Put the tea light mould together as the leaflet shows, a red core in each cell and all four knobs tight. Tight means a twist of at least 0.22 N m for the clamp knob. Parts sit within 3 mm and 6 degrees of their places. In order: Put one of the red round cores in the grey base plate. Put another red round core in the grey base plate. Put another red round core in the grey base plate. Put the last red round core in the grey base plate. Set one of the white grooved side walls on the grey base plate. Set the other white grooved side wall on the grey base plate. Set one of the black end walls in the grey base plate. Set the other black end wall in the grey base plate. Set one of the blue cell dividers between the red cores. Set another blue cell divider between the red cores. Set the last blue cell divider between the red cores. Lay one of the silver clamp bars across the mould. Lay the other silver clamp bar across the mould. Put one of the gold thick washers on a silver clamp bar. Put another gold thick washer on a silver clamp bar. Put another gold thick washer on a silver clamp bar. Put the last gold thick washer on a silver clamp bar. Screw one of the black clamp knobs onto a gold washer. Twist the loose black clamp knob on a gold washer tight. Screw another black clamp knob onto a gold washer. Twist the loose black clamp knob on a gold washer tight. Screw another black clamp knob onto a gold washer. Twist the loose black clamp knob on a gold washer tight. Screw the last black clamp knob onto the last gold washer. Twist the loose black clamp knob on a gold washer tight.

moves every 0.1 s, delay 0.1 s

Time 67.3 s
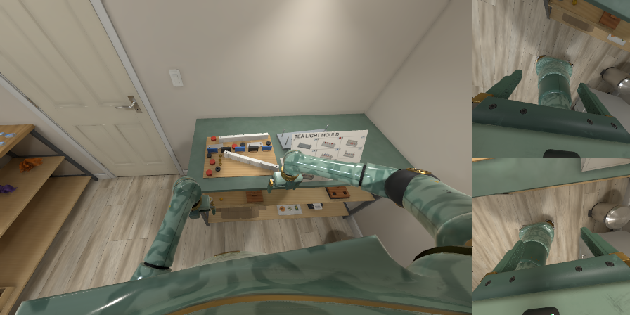C552 R552670334500600499599500516110e601582292 L462667305500600500599500516110e445615234 E491551

hold
L500499501
L500495506502501500500
L499489514504503499500e491499509
L498482522506506499500e484498515
L497475529507508499500e479496522
L497467534509511499500e475493527
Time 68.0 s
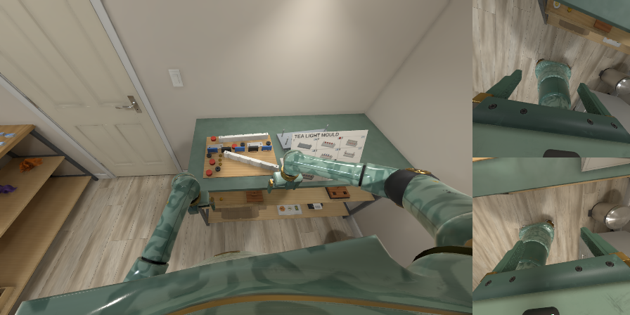C552 R552670334500600499599500516110e600582292 L461663311501600506599498511110e441615238 E491551

L498460538510513499500e469489531
L497453538511515499500e465483535
L495449536511517500500e460478537
L493445531510518501500e457471539
L490444525508518503500e455464538
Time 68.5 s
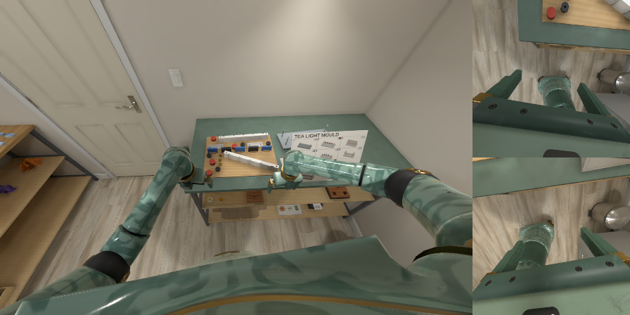C552 R552670334500600499599500516110e600582292 L460641330505597523599498486110e425608255 E491551

L485443518506519505500e453456536
R500499499 L481445510503518506500e452450531
L476447502501517507500e453444525
L471450495499515508500e455440517
L466452488496512508500e457438508
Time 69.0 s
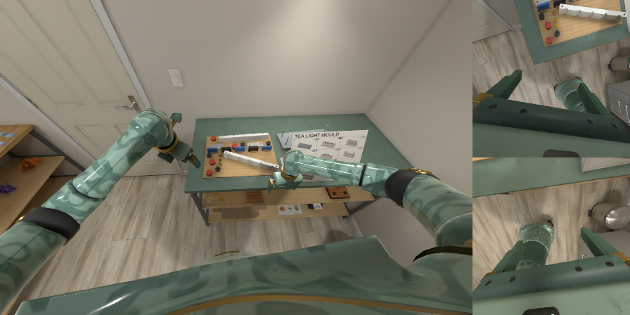C552 R552670334500600499599500516110e601582291 L451612338504595531588511454110e400584272 E491551

L463455481494509508500e460438500
L461458475493506507500e463439492
L462462470491504505500e466443484
L464465467490502503500e472450479
L467468465490500502500e476456475
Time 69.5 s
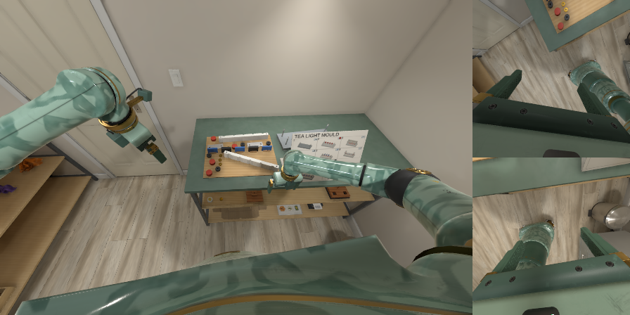C552 R552670334500600499599500516110e601582291 L432589327496598522578517440110e380552270 E491551

L472472464491498501500e479462473
Re501501500 L478476465492498499500e483468472
L483479468492498497500e487476474
L487482471493497497500e490480476
R500500500 L490487476494498497500e492485479
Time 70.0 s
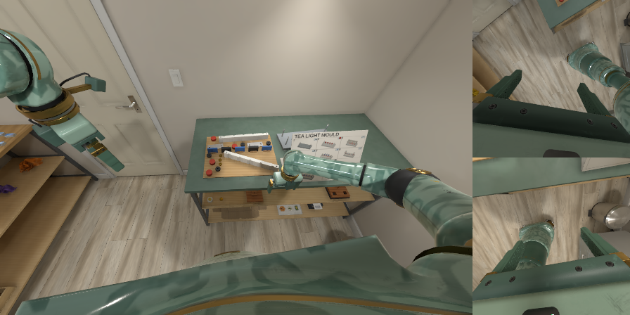C552 R552670334500600499599500516110e601582292 L418575309496600507579508440110e369534256 E491551

L494490481495498497500
L497493487
L498497493498499499500
hold
L500499499
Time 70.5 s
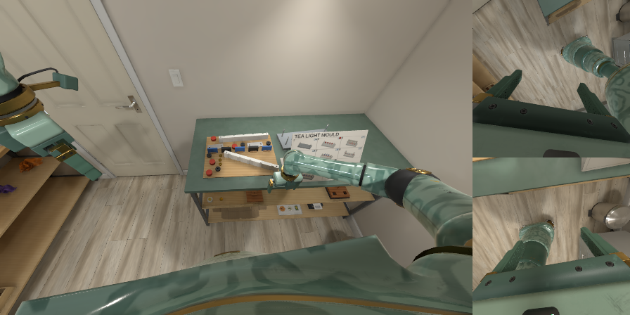C552 R552670334500600499599500516110e601582292 L415571300500600500581500442110e366530248 E491551

hold
hold
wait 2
R500501500 L500501500
R500505500e500506499 L500505500e500503500
R500510499e500513498 L500510500e500508500
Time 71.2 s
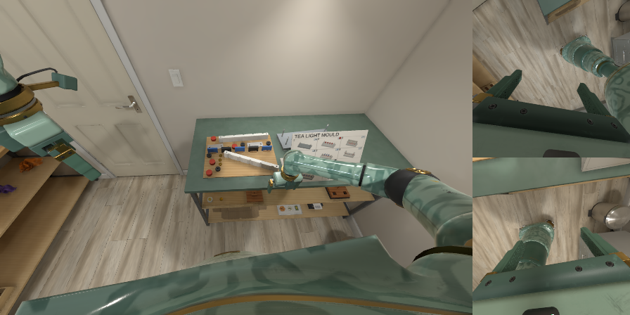C552 R552670334500600499599500516110e601582292 L415571300500600500581500442110e366529248 E491551

R500515499e500519497 L500514500e500514500
R500519500e500522498 L500519500e500518500
R500523500e499525498 L500523499e500522500
R500527500e498526498 L500527500e499524500
R500526500e498525498 L500526500e499523500
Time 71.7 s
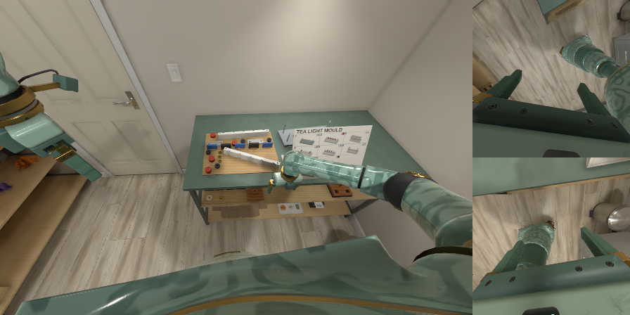C552 R552671334500600499599500516110e600583290 L415571300500600500581500442110e366528248 E491551

R500521499e500523499 L500521499e500521500
R500520499e501522499 L500520499e500521500
R501520500e501522499 L501520500e500521501
R500521500e500523499 L501521500e500521501
R500521500e500523499 L500521500e500521500
